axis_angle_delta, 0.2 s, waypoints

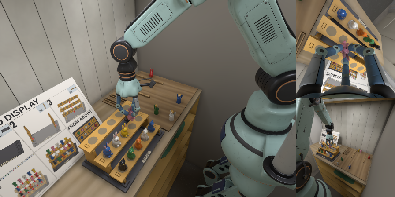R 436 234 176, -9 9 -99, -17 98 10, 17, tips 0 -16 147, 13 8 146, -15 9 146. Base. Camera 118 630 643, 40 -67 -62, -86 -51 0

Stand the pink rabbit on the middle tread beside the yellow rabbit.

position: -0.2 0.3 -3.0; rotation: 0.43 0.12 0.89 1.1; gripper: 0.2; thumb: -0.1 1.0 -0.4; index: -1.0 -0.6 -0.5; middle: 1.2 -0.8 -0.6
base: 0.0 0.0 0.0
